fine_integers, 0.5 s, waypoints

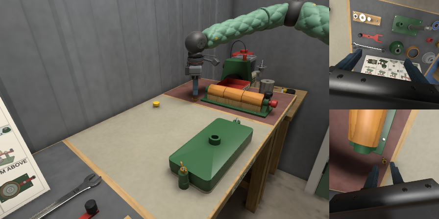R 727 -78 52, 0 0 -100, -56 83 0, 30. L 538 659 275, 0 0 -100, 0 100 0, 110. Camera 246 567 366, 66 -61 -45, -70 -71 -7
72736,-7766,5174,9223,-30025,-46,3025,53802,65872,27534,-10,-31401,16,11000

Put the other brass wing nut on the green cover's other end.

72671,-7668,1417,9832,-29850,-32,3024,53773,65877,27535,-2,-31406,11,11000
